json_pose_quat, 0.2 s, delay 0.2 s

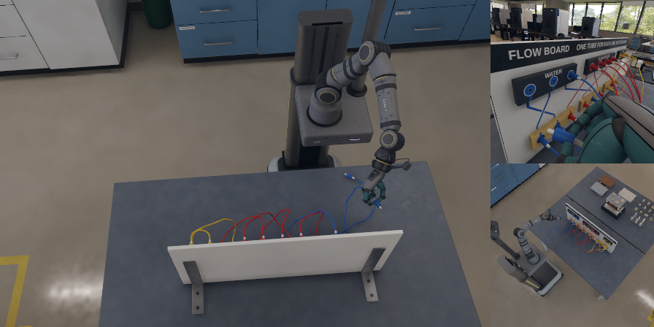R 577 76 229, 58 21 -79, 34 -94 0, 3, tips 15 27 90, 16 47 91, 5 37 53. Base. Camera 1249 -345 1574, -54 0 -84, 5 100 -3
{"arm": {"position": [0.577, 0.076, 0.229], "rotation": [0.056, -0.931, -0.161, -0.323], "gripper": 0.003, "thumb": [0.015, 0.027, 0.090], "index": [0.016, 0.047, 0.091], "middle": [0.005, 0.037, 0.053]}, "base": [0.000, 0.000, 0.000]}

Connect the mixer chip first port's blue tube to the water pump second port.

{"arm": {"position": [0.644, -0.009, 0.235], "rotation": [-0.004, -0.956, 0.008, -0.292], "gripper": 0.000, "thumb": [0.016, 0.041, 0.083], "index": [0.019, 0.034, 0.082]}}
